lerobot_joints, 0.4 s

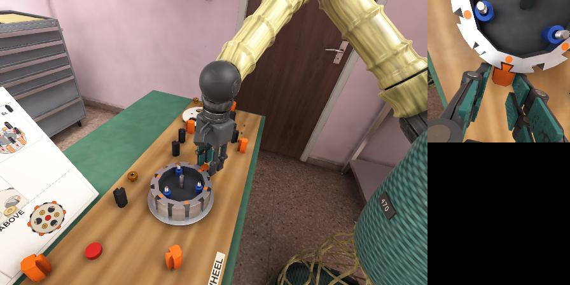R joints 129 25 52 117 117 61 9, 614 -20 75, -1 0 -100, 90 -44 -1, 32. Torso joints 510. Camera 518 389 463, 18 -78 -60, -95 -30 10
{"j1.pos": 129.5, "j2.pos": 25.2, "j3.pos": 52.4, "j4.pos": 117.0, "j5.pos": 117.5, "j6.pos": 60.9, "j7.pos": 8.6, "grip.pos": 29, "t1.pos": 509.9}

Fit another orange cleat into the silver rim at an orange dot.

{"j1.pos": 135.9, "j2.pos": 29.8, "j3.pos": 48.8, "j4.pos": 121.4, "j5.pos": 120.1, "j6.pos": 60.9, "j7.pos": 23.2, "grip.pos": 40, "t1.pos": 509.9}
